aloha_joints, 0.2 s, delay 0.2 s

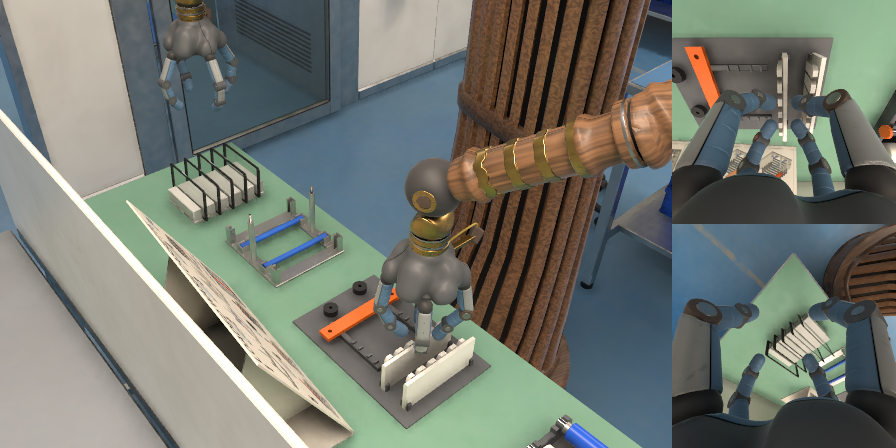R joints 89 39 -100 112 39 -101 -78, 519 -387 191, 0 0 -100, -18 98 0, 99, tips 0 -59 179, 59 0 179, 0 59 179, -59 0 179. L joints 73 73 -136 111 52 -57 22, 442 374 92, 0 0 -100, -82 57 0, 37, tips 0 28 179, 29 0 178, 0 -28 178, -28 0 178. Torso joints 602. Base. Camera 945 1001 928, -38 -69 -62, -87 49 0
[1.277, 1.276, -2.378, 1.935, 0.907, -0.996, 0.378, 0.19, 0.000, 0.028, 0.179, 0.029, 0.000, 0.178, 0.000, -0.028, 0.178, -0.028, 0.000, 0.178, 1.559, 0.683, -1.740, 1.953, 0.687, -1.760, -1.366, 0.51, 0.000, -0.059, 0.179, 0.059, 0.000, 0.179, 0.000, 0.059, 0.179, -0.059, 0.000, 0.179, 0.602, 0.000, 0.000, 0.000]

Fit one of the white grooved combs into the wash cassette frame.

[1.270, 1.264, -2.379, 1.918, 0.904, -0.993, 0.376, 0.19, 0.000, 0.028, 0.179, 0.028, 0.000, 0.178, 0.000, -0.028, 0.178, -0.028, 0.001, 0.178, 1.559, 0.683, -1.740, 1.952, 0.687, -1.760, -1.366, 0.51, 0.000, -0.060, 0.179, 0.059, 0.000, 0.179, 0.000, 0.060, 0.179, -0.060, 0.000, 0.179, 0.602, 0.000, 0.000, 0.000]
